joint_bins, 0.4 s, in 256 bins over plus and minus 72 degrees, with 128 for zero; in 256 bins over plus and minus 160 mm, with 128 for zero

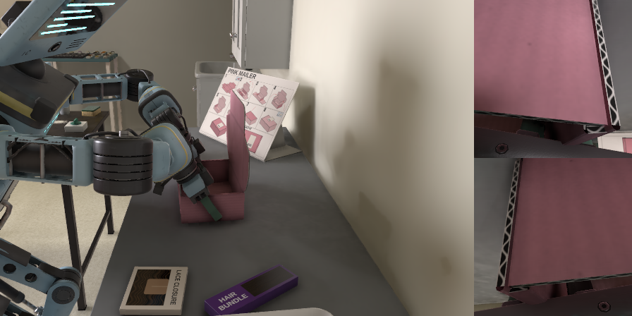R joints 129 32 -106 112 55 -76 87, 572 -126 24, 53 -6 -84, 0 100 -7, 21. L joints 124 30 -100 110 52 -80 84, 579 115 27, 56 6 -83, 1 100 8, 14. Torso joints 283. Base. Camera 437 -1087 538, 18 92 -35, 98 -18 2

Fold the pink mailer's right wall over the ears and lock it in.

128 128 128 128 127 128 128 29 128 128 128 128 128 128 128 28 128 128 128 128
